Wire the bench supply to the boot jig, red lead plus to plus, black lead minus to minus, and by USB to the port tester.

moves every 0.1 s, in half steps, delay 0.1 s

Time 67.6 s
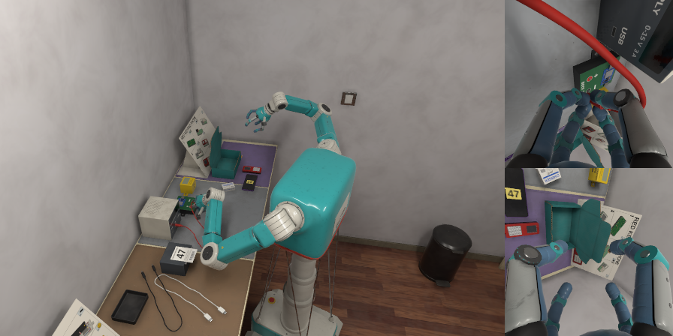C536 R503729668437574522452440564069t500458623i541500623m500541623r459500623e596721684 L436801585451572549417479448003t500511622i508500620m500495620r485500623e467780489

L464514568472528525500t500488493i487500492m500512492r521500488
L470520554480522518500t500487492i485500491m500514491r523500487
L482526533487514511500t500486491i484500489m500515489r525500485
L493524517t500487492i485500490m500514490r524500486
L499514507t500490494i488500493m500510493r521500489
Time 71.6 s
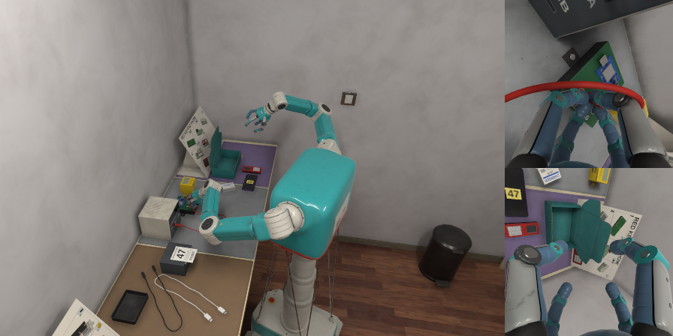C536 R503729668437574522452440564069t500458623i541500623m500541623r459500623e596721684 L426811600442575532419443486003t500511623i509500622m500495621r484500624e464769510

L503500501m500501499
L502502499
L502504499
L502504499
L502504499
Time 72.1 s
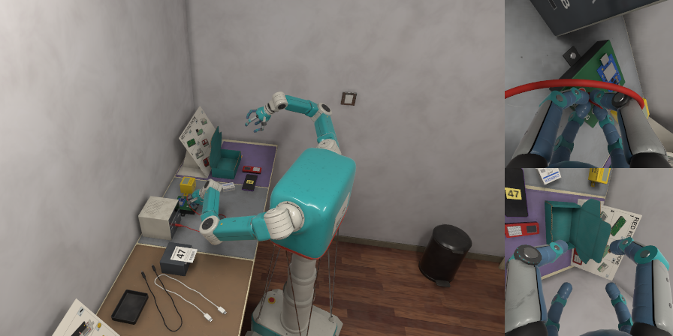C536 R503729668437574522452440564069t500458623i541500623m500541623r459500623e596721684 L427812600442575531419443486003t500511623i509500622m500494621r484500624e465769511

L502504499
L502504499
L502506499
L500508500
L500508500
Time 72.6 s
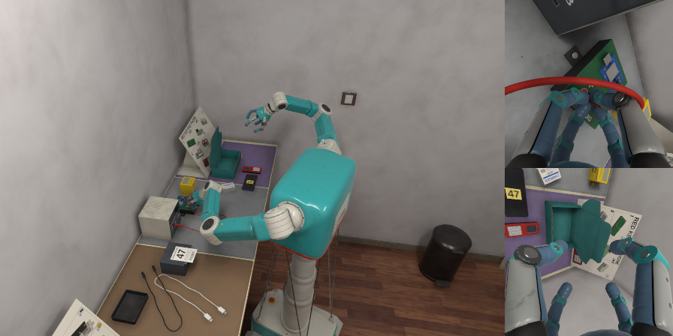C536 R503729668437574522452440564069t500458623i541500623m500541623r459500623e596721684 L427813600442575532419443486003t500511623i509500622m500494621r484500624e465769511

L502496499
hold
hold
hold
hold
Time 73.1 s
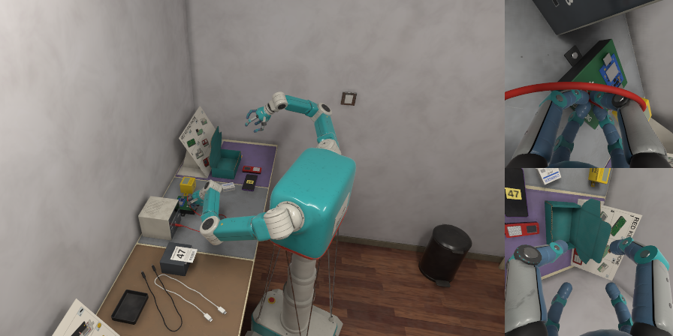C536 R503729668437574522452440564069t500458623i541500623m500541623r459500623e596721684 L427813600442575532419443486004t500511623i509500622m500494621r484500624e465769511

hold
Lt500494497i494500497m500505498r513500494
L501500497t500489494i488500493m500510494r519500490
L501502497t500487493i485500491m500513492r522500488
L499504498t500487492i485500490m500513491r523500487
L500506500t500486491i483500489m500514490r525500485
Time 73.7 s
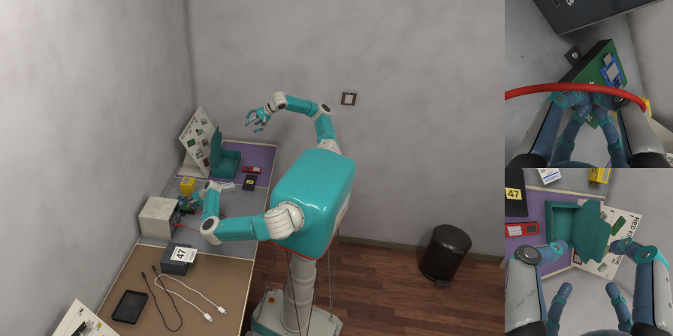C536 R503729668437574522452440564069t500458623i541500623m500541623r459500623e596721684 L427813600442575532419443486000t500509622i508500621m500497620r484500624e465770511

L502508499t500485491i482500488m500515489r526500484
L501508497r527500484
L501510497i481500488m500515489
hold
L500508500
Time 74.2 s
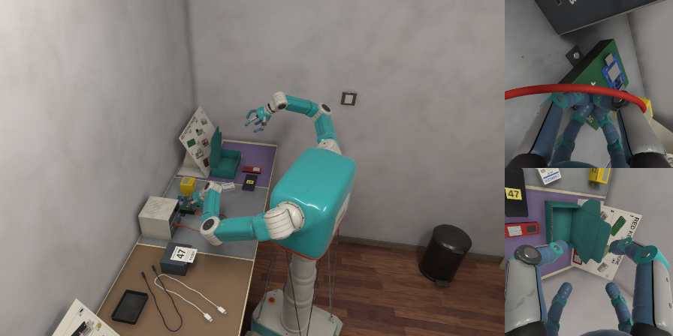C536 R503729667437574522452440564069t500458623i541500623m500541623r459500623e596721684 L427814600442575532419443486000t500509622i507500621m500498619r485500624e465770511

L500510500
L499512498t500485491i482500488m500513491r525500485
L499514498
L499516498t500486492i483500489m500512492r524500486
hold
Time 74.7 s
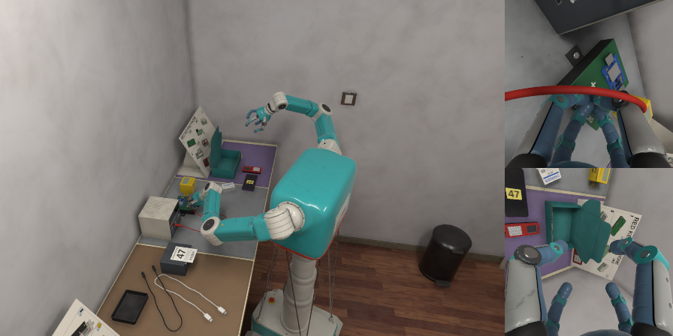C536 R504729667437574522452440564069t500458623i541500623m500541623r459500623e596721684 L427814600442574532419443486000t500510623i508500621m500499619r486500623e466770511

L499518498
L499520498m500510493r523500487
hold
L499522498t500486492i484500490r522500487
L499522498t500487492
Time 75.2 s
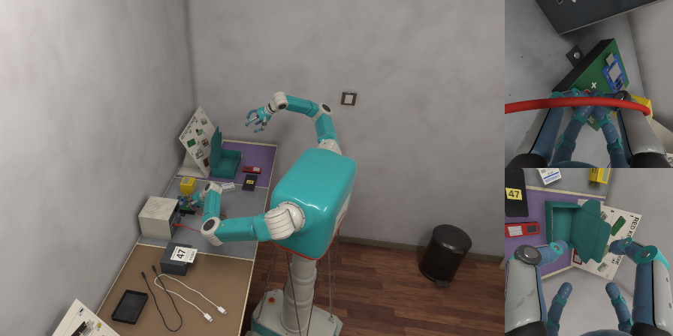C536 R504729667436574522452440564069t500458623i541500623m500541623r459500623e596721684 L427815600441574533420442486000t500510623i508500621m500500618r486500623e466770511

L499524498m500509494
L499524498
L499524498t500486492i483500489m500510493
L499524498t500485491i482500488m500511492r523500486
L499524498r524500486
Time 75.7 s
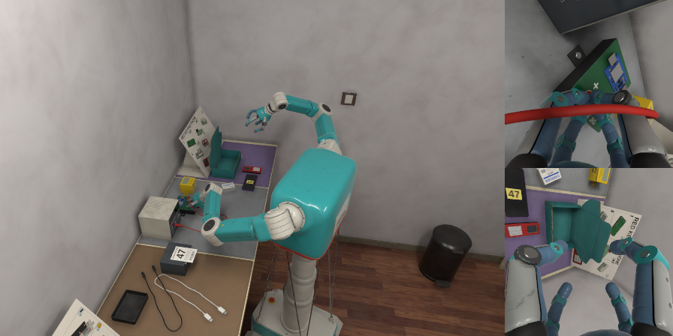C536 R504729667436574522452440564069t500458623i541500623m500541623r459500623e596721684 L427816600441574533420442486000t500510623i508500621m500500618r486500623e466771511

L499524498
L499524498
L499526498
hold
L498500501499500498500
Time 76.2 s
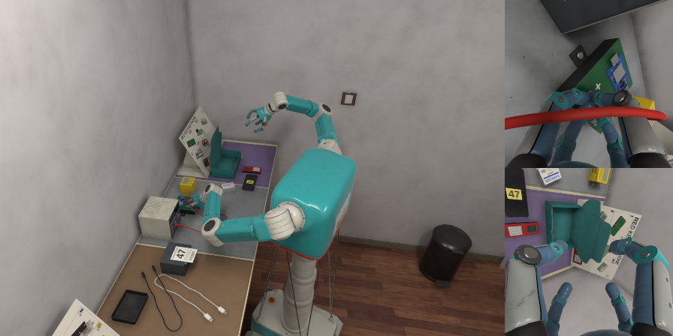C536 R504729667436574522452440564069t500458623i541500623m500541623r459500623e596721684 L427817600441574533420442486000t500510623i508500621m500501618r486500623e466771511

hold
hold
hold
hold
hold
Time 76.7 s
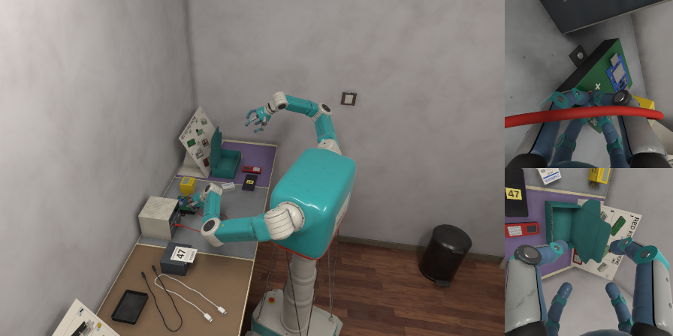C536 R504729667437574522452440564069t500458623i541500623m500541623r459500623e596721684 L427816600441574533419443485000t500510623i508500621m500501618r486500624e466771510

L500502500496500497500
L501506497
L502508495
L502512495i483500489m500509493r523500486
L501514493
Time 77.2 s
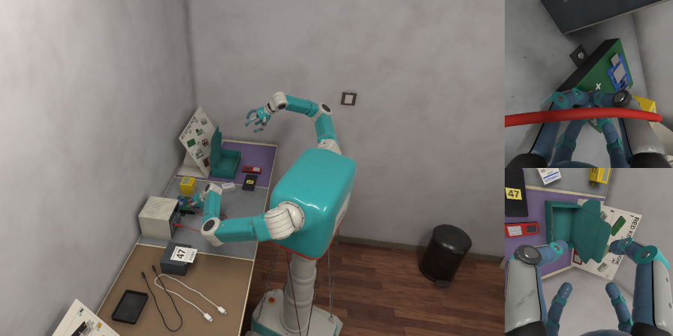C536 R503729667437574522452440564069t500458623i541500623m500541623r459500623e596721684 L427816600442575532419443486000t500510623i508500621m500501618r486500624e466771510

L501516493
L500518496
L500522496
L500524496
L500526496
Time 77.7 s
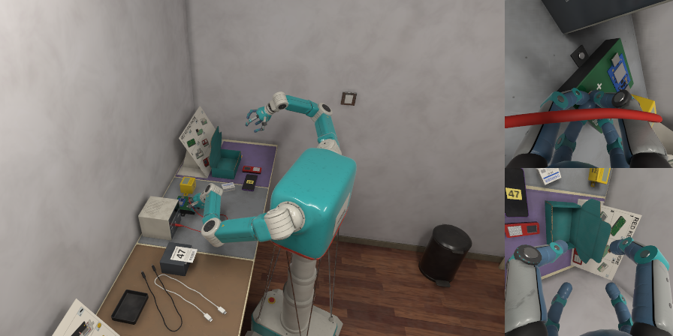C536 R504729667436574522452440564069t500458623i541500623m500541623r459500623e596721684 L427817599441574533420442486000t500510623i508500621m500501618r486500624e466771510

L499500498499500498500
hold
hold
L501500497
hold
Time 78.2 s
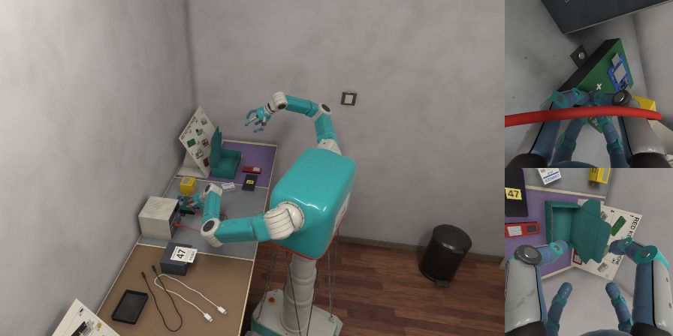C536 R503729668437574522452440564069t500458623i541500623m500541623r459500623e596721684 L427817599442574533419443486000t500510623i508500621m500501617r486500624e466771510

hold
L500502496499498498500
L500504496
L500508496497500499500
L500510496
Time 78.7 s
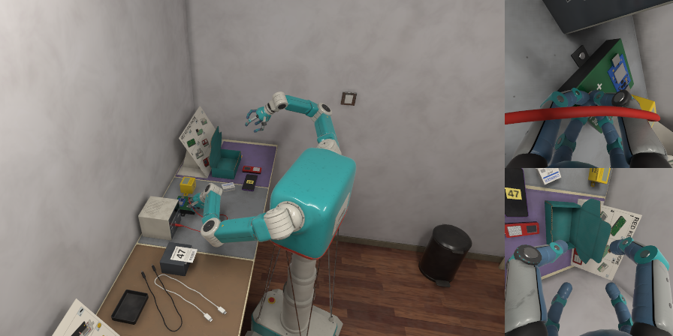C536 R503729668437574522452440564069t500458623i541500623m500541623r459500623e596721684 L427817599442575532419443486000t500510623i508500621m500501617r486500624e466771510

L500514496
L500516496
L500518496
L500522496
L500524496
L500526496
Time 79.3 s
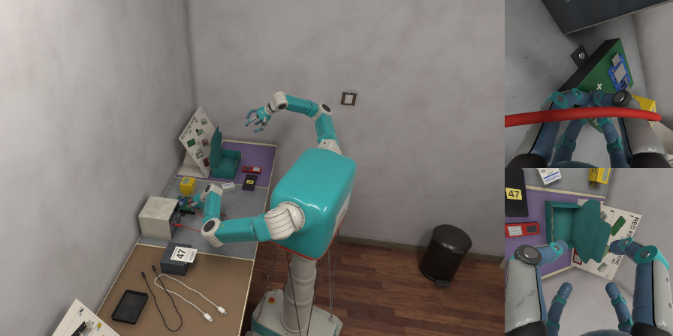C536 R504729667436574522452440564069t500458623i541500623m500541623r459500623e596721684 L427817599441574533420442486000t500510623i508500621m500501617r486500624e466771510

L500530496
L500532496
L500534496
hold
L496500502500500500500i483500489m500509493r524500485
hold
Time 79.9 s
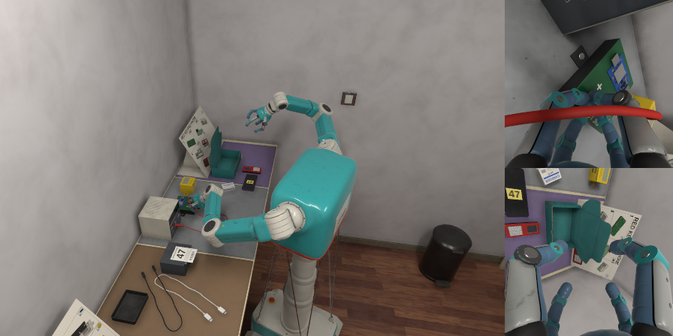C536 R504729667436574522452440564069t500458623i541500623m500541623r459500623e596721684 L427817599441573533420442486000t500510623i508500621m500502617r486500624e466772510

hold
hold
hold
hold
L500500500t500487492i485500490m500507495r522500487
L500498500t500496496i495500496m500496500r511500493
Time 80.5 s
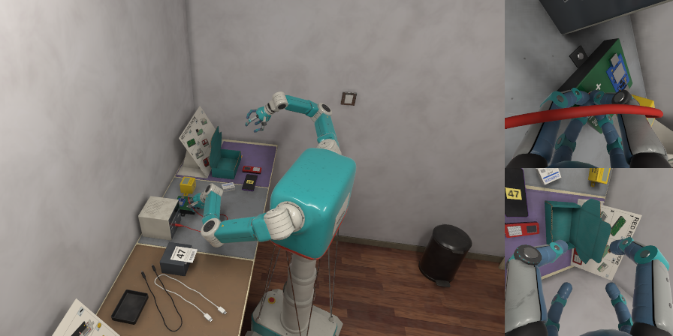C536 R503729667437574522452440564069t500458623i541500623m500541623r459500623e596721684 L427817600441573533420442486000t500510623i508500621m500502617r486500624e466772510

L498494501503500496500t500507500i508500501m500483505r498500498
L497490499506500495500t500510501i512500502m500478506r493500499
L497488499511500495500t500511501r492500500
L496488502515500495500t500510501i510500502r492500501
L498496501516498492500t500504501i504500501m500491502r496500501
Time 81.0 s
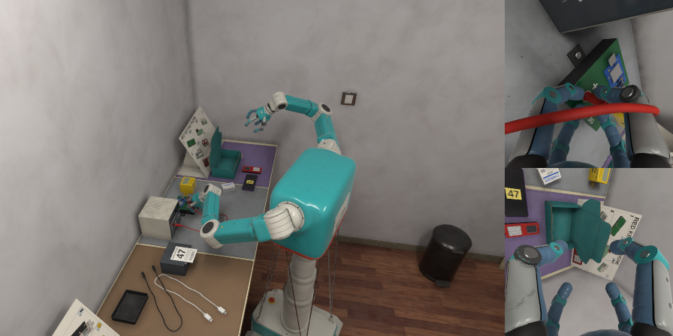C536 R503729668437574522452440564069t500458623i541500623m500541623r459500623e596721684 L426815600444573538418446482025t500521623i519500623m500484622r479500623e465772507

L500498500516500492500t500501500m500492502r499500500
L500500500511500495500t500499500r501500500
Lt500499500i502500501m500494502
Lt500499500
Lt500496500i498500501m500500501r504500500
Lt500489500i496500501m500509501r511500500
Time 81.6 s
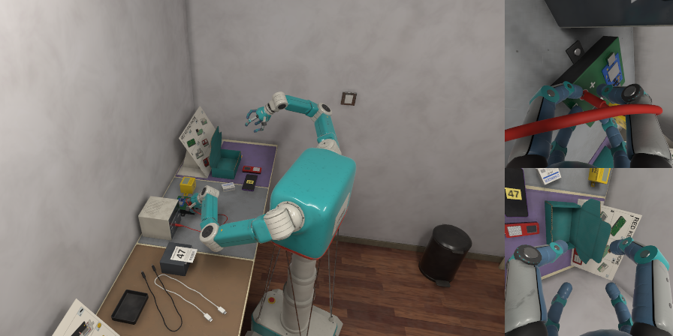C536 R503729668437574522452440564069t500458623i541500623m500541623r459500623e596721684 L426815600446572544416451477028t500521623i519500623m500480623r479500623e465773505

L499504498t500492500r510500500
L499502498i495500500m500505500r506500500
Lt500502499i495500500m500504499r500500499
Lt500490495i489500494m500512493r514500492
L502500499t500482491i480500488m500521487r525500486
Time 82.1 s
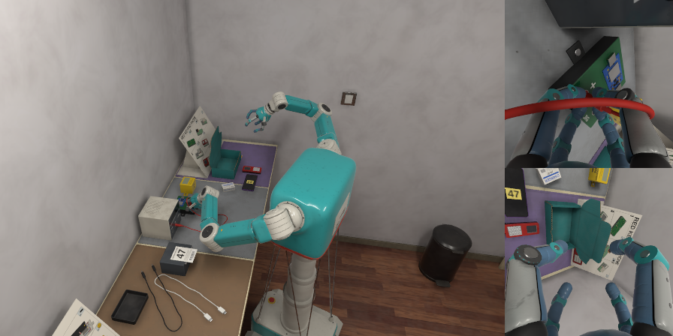C536 R503729668437574522452440564069t500458623i541500623m500541623r459500623e596721684 L426815600447572544416451477015t500515624i514500623m500487623r484500624e465773505

Lt500478487i476500481m500526481r531500479
Lt500479487i480500485r530500479
Li483500487m500521485r529500480
Lt500481488i484500488m500519486r528500481
Lt500481489i485500489m500519487r527500482
Lt500482489i485500490m500518487r526500483
Li486500490m500518488
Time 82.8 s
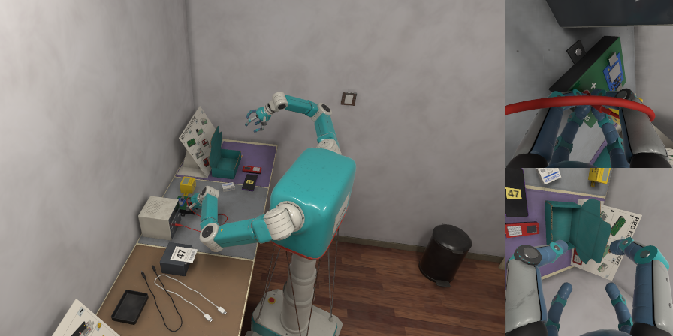C536 R503729668437574522452440564069t500458623i541500623m500541623r459500623e596721684 L426815600447572544416451477006t500513623i506500619m500494620r486500623e465773505

hold
Lt500482490r525500484
hold
Lt500480488i483500488m500520485r529500481
L499502498t500477484i479500483m500524480r533500475
L499506498t500476483i478500482m500525479r533500474
L501508497
L499510498
L499514498
L499516498
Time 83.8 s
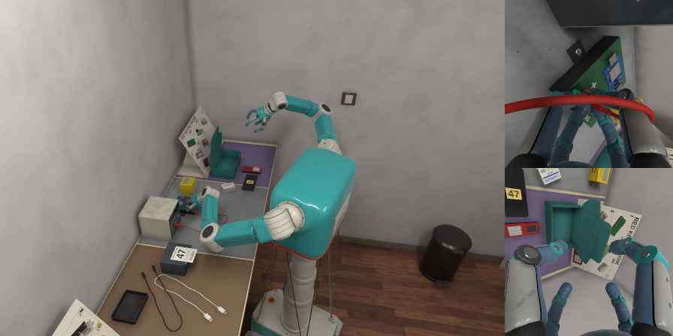C536 R504729667437574522452440564069t500458623i541500623m500541623r459500623e596721684 L426815600446572544416451477005t500512623i505500619m500494620r487500623e466774505

L499518498
L499522498
L499524498
L499526498
L499530498
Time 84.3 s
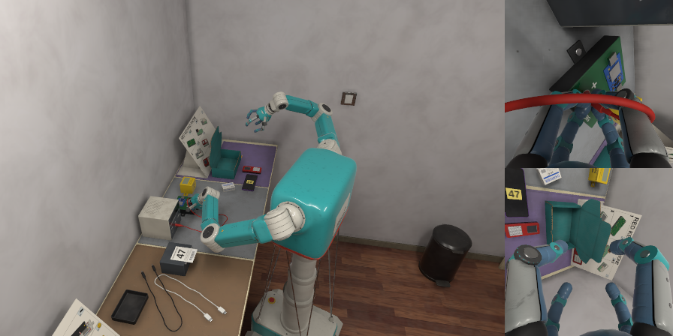C536 R504729667436574522452440564069t500458623i541500623m500541623r459500623e596721684 L426816600446571545416451477005t500512623i505500618m500494619r486500623e466774505

L498500501499500498500
hold
hold
hold
hold
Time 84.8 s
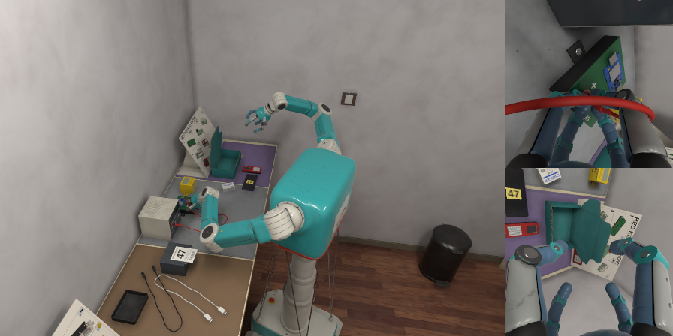C536 R503729667437574522452440564069t500458623i541500623m500541623r459500623e596721684 L426815600446572545416451477005t500512623i505500618m500494619r486500623e466774505

hold
L499500498497500499500t500478485i480500485m500523482r532500476
L499498498t500487491i490500493m500512491r521500486
L499496498t500500498i506500502m500495501r503500497
L501494497t500507501i514500505m500486504r494500500
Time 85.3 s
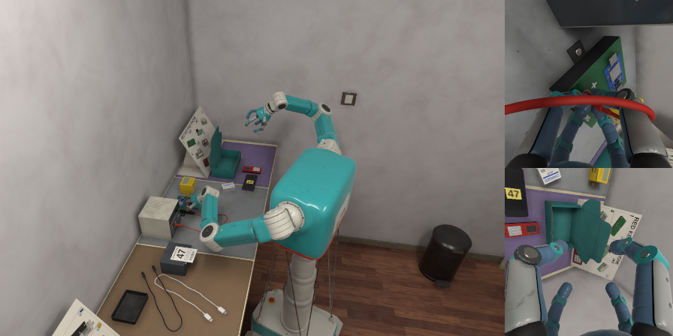C536 R503729668437574522452440564069t500458623i541500623m500541623r459500623e596721684 L426815600447573544416451478006t500513623i505500618m500494619r486500623e465773505

L501492497t500508501i514500505r493500500
L501490497t500507501r494500500
Li505500501r497500500
Lt500503500r499500500
Lt500496500i495500500m500504500r504500500
Lt500489500i495500500m500505500r510500500
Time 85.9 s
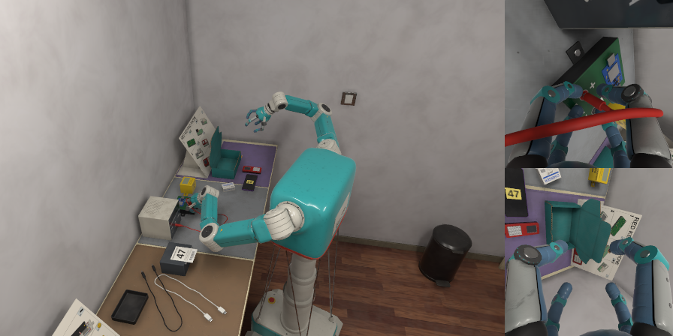C536 R503729668437574522452440564069t500458623i541500623m500541623r459500623e596721684 L426815600447573543416451478028t500522623i519500623m500481623r479500623e465773505

Li495500500m500506500r507500500
Lt500494500i494500500m500506500r505500500
Lt500495497i493500497m500507497r508500496
Lt500485492i481500490m500519490r521500489
Lt500479487i474500482m500526482r530500480
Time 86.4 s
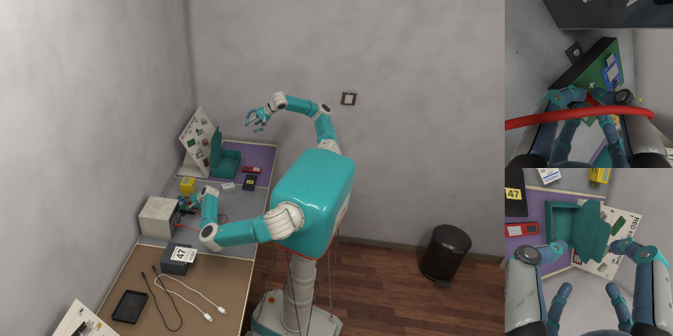C536 R503729668437574522452440564069t500458623i541500623m500541623r459500623e596721684 L426814600446572544416451478013t500514624i512500623m500488623r484500624e465773505

Lt500481489i481500487m500519487r527500483
Lt500485491i488500492m500514491r523500487
Lt500488494i492500496m500510495r518500491
Lt500489494i493500496m500509495
Lt500488494i492500495m500510494r519500490
Lt500487493i491500494m500511493r520500489
Lt500486492i490500493m500512492r521500488
Lt500487493i491500494m500511493r520500489
Li491500495m500511494r519500490
Li492500495m500510494
hold
Lt500488493
hold
Lr518500490
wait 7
L502502499t500483490i485500490m500517489r526500484
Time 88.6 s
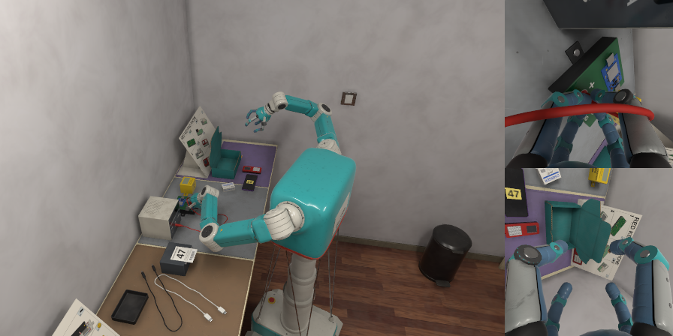C536 R503729668437574522452440564069t500458623i541500623m500541623r459500623e596721684 L426814600446572544416451478006t500512623i505500619m500493620r485500624e465773505

L501506497500500496500t500480488i482500487m500520486r529500481
L499512498499500494500m500520485r529500480
L499516498497500493500
L500518500494500496500m500520486r529500481
L501522502492500502500
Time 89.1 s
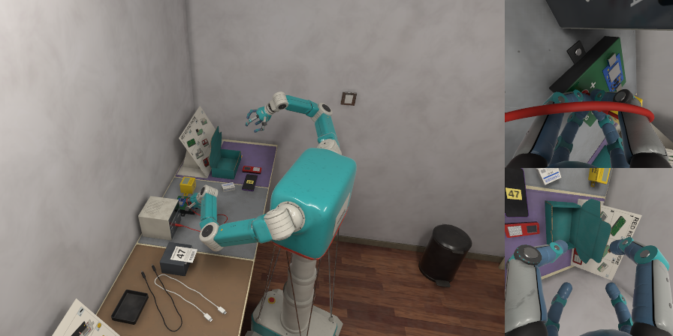C536 R504729667436574522452440564069t500458623i541500623m500541623r459500623e596721684 L426815600449574543414454478005t500512623i505500619m500494620r486500623e465773505

L502524499494500505500
L504522498497500508500
L503524496503500505500
L503524496505500502500
L502522495507500497500
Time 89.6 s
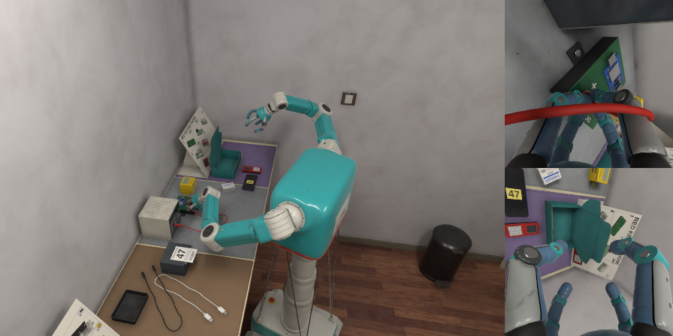C536 R504729667437574522452440564069t500458623i541500623m500541623r459500623e596721684 L426816600444571543417448478005t500512623i505500619m500494620r485500624e466774505

L500518496507500492500
L498520496502498490500
L498522496495498489500
L499522498
L499524498494500496500
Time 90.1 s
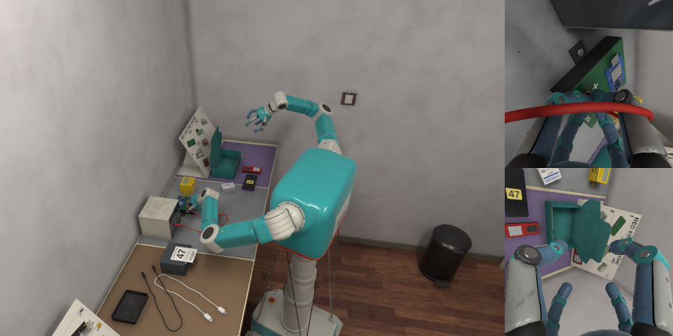C536 R504729667436574522452440564069t500458623i541500623m500541623r459500623e596721684 L426816600447572546415453476005t500512623i505500619m500494620r485500624e466774504

L501526497493500499500
hold
hold
L501524497
hold
L498502501499500498500t500483490i486500491m500516489r526500484
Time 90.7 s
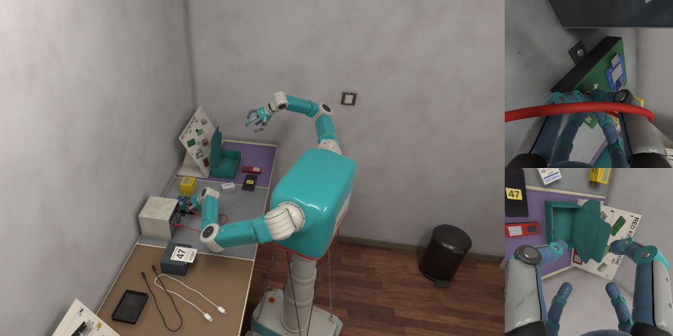C536 R504729667436574522452440564069t500458623i541500623m500541623r459500623e596721684 L426816600447572544416452477005t500512623i504500619m500494620r485500624e466774505

L499508498498500496500t500485492i489500493m500513492r523500487
L501510497t500487493i490500494m500512493r521500488
L501508497497500499500t500488493i492500495m500510494r520500489
L501506497r519500490
Lt500489494i493500496m500509495
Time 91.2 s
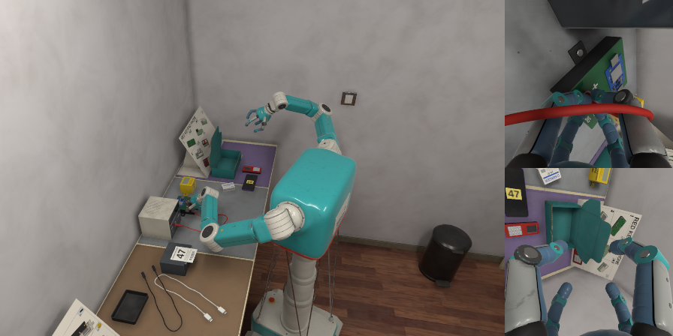C536 R504729668437574522452440564069t500458623i541500623m500541623r459500623e596721684 L426816600447573544415452477006t500512623i505500619m500493620r485500624e465773505

Lr518500490
Li494500497m500508496r518500491
Lr517500491
L501504497t500490495
L501498497
L501496497
L501496497
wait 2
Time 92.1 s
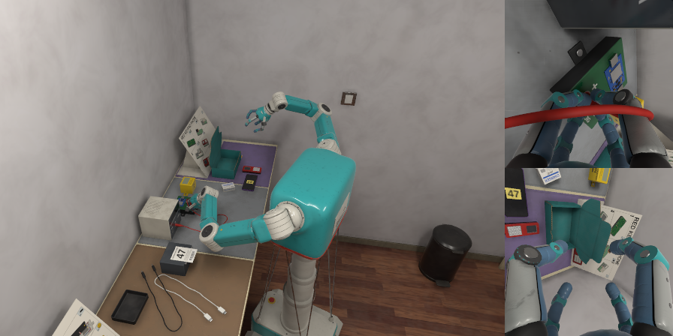C536 R503729668437574522452440564069t500458623i541500623m500541623r459500623e596721684 L426816600448573544415452478006t500512623i505500620m500493621r485500624e465773505

L501494497
L501492497
hold
L502492499
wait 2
L502490499t500492496i497500498m500506497r514500493
Lt500502498i507500501m500495500r503500496
L502488499t500512500i519500503m500483502r491500499
L504486498t500515500i522500503m500479502r487500499
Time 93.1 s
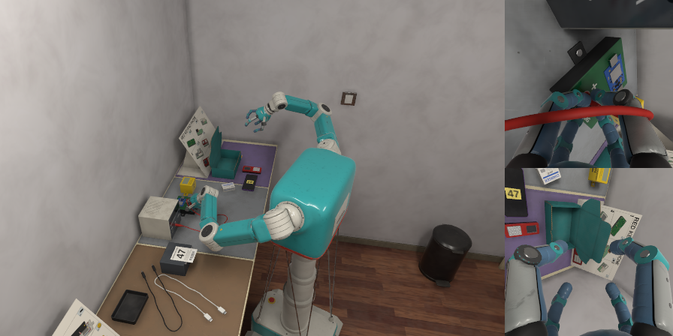C536 R503729668437574522452440564069t500458623i541500623m500541623r459500623e596721684 L426816600448574543415453478007t500513623i507500620m500492621r485500624e465773505

L505488496t500515500m500483502r486500500
L502492495t500512500r491500501
L504488494r497500500
L510482493t500505500
L516476488t500502500
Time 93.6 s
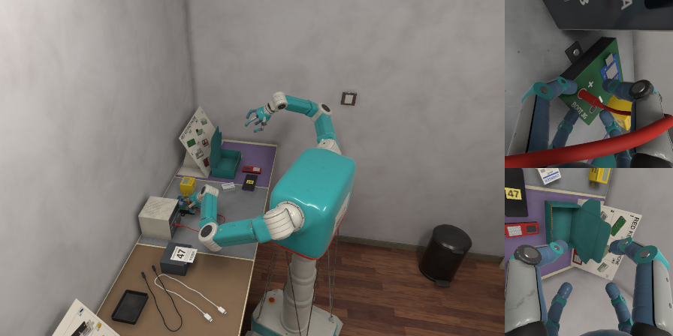C536 R503729668437574522452440564069t500458623i541500623m500541623r459500623e596721684 L426813599447573543415452478046t500532623i528500623m500472623r471500623e464772504

L523470483
L530462475t500499500
L538454468t500500499i497500499m500503499r502500499
L541450465t500492498i488500496m500512496r512500496
L544450466t500490497i484500494m500516494r516500494
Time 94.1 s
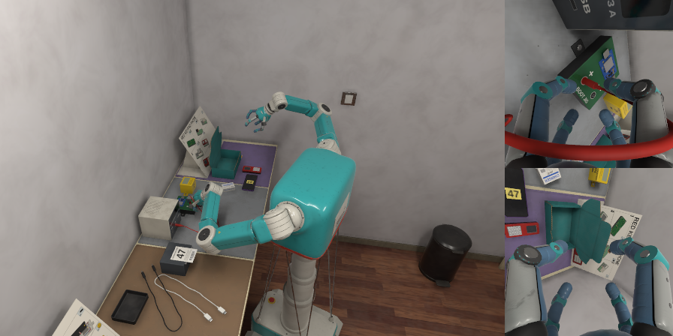C536 R503729668437574522452440564069t500458623i541500623m500541623r459500623e596721684 L433805594447573543415452477047t500532623i528500623m500472623r472500623e462771498

L539448470t500493498i491500497m500509497r509500497
L534446473t500502501i505500502m500495502r495500502
L524450480t500507503i515500505m500485505r485500505
L516460488t500508503i514500504m500486504r486500504
L509474496t500507502
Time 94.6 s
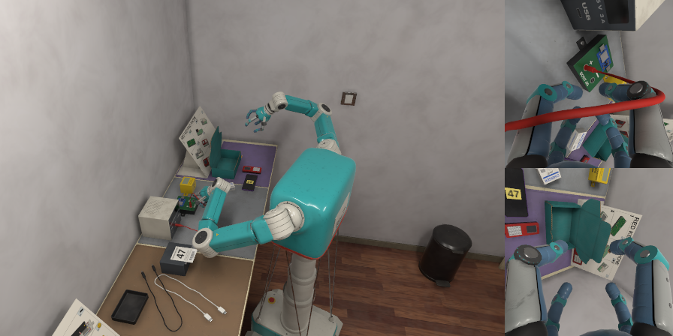C536 R503729668437574522452440564069t500458623i541500623m500541623r459500623e596721684 L442792587448573544415453477035t500527622i522500621m500478622r478500621e460769493

L504490498t500503500
L502498499m500498500
Lt500499500
Lt500499500
hold
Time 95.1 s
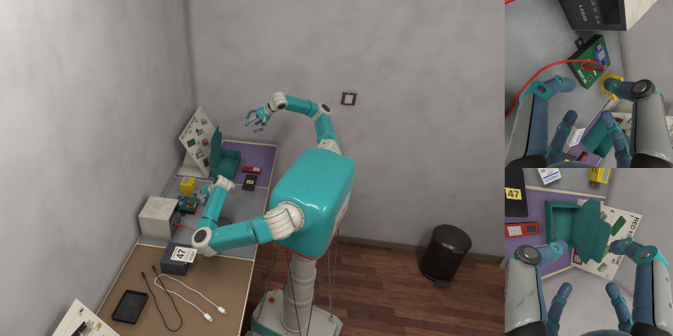C536 R503729668437574522452440564069t500458623i541500623m500541623r459500623e596721684 L443789586447573543415452477050t500532623i531500623m500469623r469500623e459767493

hold
hold
L498482486t500503500i504500500m500497500r496500500
L492468469503496496500t500510500i511500500m500490500r490500500
L480462445513486489500i510500500r490500500
L472466427521474483500
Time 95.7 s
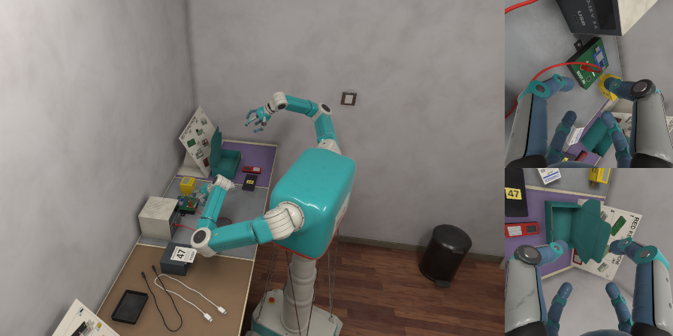C536 R503729668437574522452440564069t500458623i541500623m500541623r459500623e596721684 L442786583448573543415453476055t500535623i534500623m500466623r466500623e458766491

L464472415529466477500e512522423
L461480410534460473500
L462490412535458470500
L462496416535456470500
L463500422535456470500
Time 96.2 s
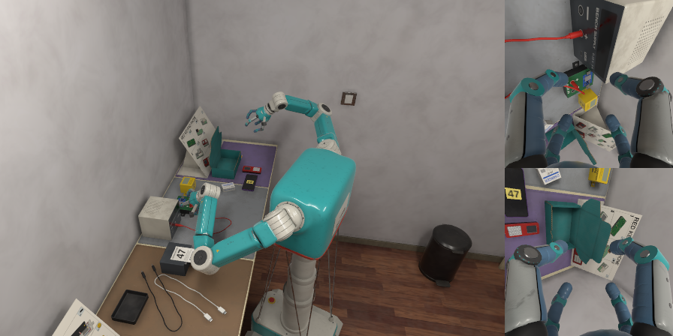C536 R503729668437574522452440564069t500458623i541500623m500541623r459500623e596721684 L432780561450573547421484441069t500541623i541500623m500459623r459500623e462771470

L465502426534458468500
L466504430534458468500
L467506431534456468500e539532466
L466508434534456468500e540532472
L467508436533458467500e535528476
